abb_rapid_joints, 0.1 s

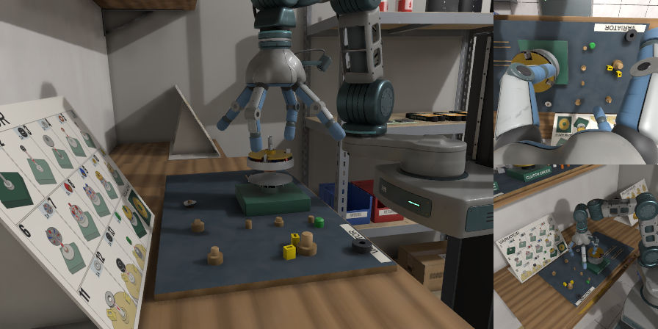R joints 46 -79 9 95 1 76 -12, 481 74 1041, 0 -1 -100, 73 68 0, 105, tips 0 -60 158, 124 0 138, 0 64 158, -124 0 138. Torso joints 573. Base. Camera 693 725 1154, -23 -94 -24, -97 24 -2
MoveAbsJ [46.1,-78.9,9.0,95.4,1.5,75.7,-11.6], vmax, fine, tool0;
g_MoveTo 104.7;
Set_thumb [0.0,-59.7,157.5];
Set_index [124.0,0.0,137.8];
Set_middle [0.0,64.0,157.8];
Set_ring [-123.9,0.0,138.3];
Set_torso [572.8];
Set_base [0.0,0.0,0.0];

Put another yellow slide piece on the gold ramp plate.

MoveAbsJ [42.4,-79.7,12.0,96.8,1.0,70.8,6.8], vmax, fine, tool0;
g_MoveTo 84.7;
Set_thumb [0.0,-47.7,157.5];
Set_index [123.6,0.0,138.2];
Set_middle [0.0,53.0,157.8];
Set_ring [-124.5,0.0,138.4];
